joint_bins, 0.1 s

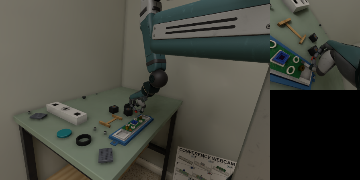R joints 1 73 129 -64 -19, 422 -3 839, 10 -20 -97, 97 25 5, 2, tips 18 33 106, 19 58 108, 7 44 65. Torso joints 837. Base. Camera -107 387 1133, 79 -55 -26, -55 -83 8

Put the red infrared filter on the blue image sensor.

120 131 134 119 128 0 128 128 128 128 128 128 128 128 128 128 128 128 128
